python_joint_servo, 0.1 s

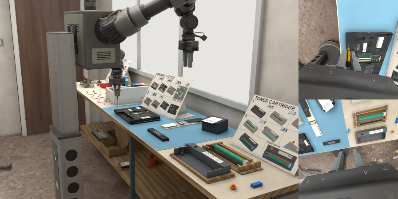R joints 128 40 -124 123 -69 20 -12, 449 -291 1242, 0 0 -100, -1 -100 0, 30. L joints 74 64 -111 114 -60 -20 29, 365 422 954, 0 0 -100, 96 -28 0, 14. Torso joints 931. Base. Camera -498 -1609 1457, 47 85 -24, 88 -48 0
right.servo_j([2.237, 0.699, -2.158, 2.145, -1.196, 0.345, -0.204])
right.gripper.move(0.030)
left.servo_j([1.299, 1.125, -1.933, 1.987, -1.049, -0.345, 0.509])
left.gripper.move(0.014)
torso.move(0.931)
base.move(0.000, 0.000, 0.000)

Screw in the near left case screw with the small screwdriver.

right.servo_j([2.237, 0.698, -2.158, 2.145, -1.196, 0.346, -0.202])
left.servo_j([1.301, 1.129, -1.948, 1.992, -1.033, -0.352, -0.035])
left.gripper.move(0.000)
